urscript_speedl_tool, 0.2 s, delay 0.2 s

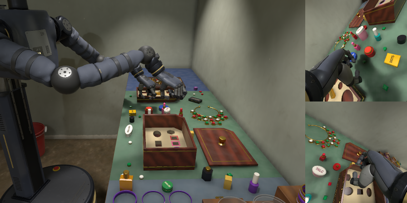R 94 355 845, 5 100 0, 98 -5 -21, 16, tips 17 25 106, 17 68 108, 6 44 74, -10 40 66, -21 39 60. L -19 460 1106, 4 100 -2, -87 4 49, 15, tips 17 -26 106, 17 -69 108, 6 -43 74, -10 -40 66, -21 -39 60. Base. Camera 1290, 1 39 92, 100 -2 0

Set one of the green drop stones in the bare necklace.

speedl(in_tool([0.000, 0.000, 0.000, 0.00, 0.00, 0.00]), a=5) # right
rq_move(213) # right
set_thumb([0.000, 0.000, 0.000]) # right
set_index([0.000, 0.000, 0.000]) # right
set_middle([0.000, 0.000, 0.000]) # right
set_ring([0.000, 0.000, 0.000]) # right
set_little([0.000, 0.000, 0.000]) # right
speedl(in_tool([0.021, -0.028, 0.052, -0.01, -0.01, 0.03]), a=5) # left
rq_move(213) # left
set_thumb([0.000, 0.000, 0.000]) # left
set_index([0.000, 0.000, 0.000]) # left
set_middle([0.000, 0.000, 0.000]) # left
set_ring([0.000, 0.000, 0.000]) # left
set_little([0.000, 0.000, 0.000]) # left
set_base([0.000, 0.000, 0.00])
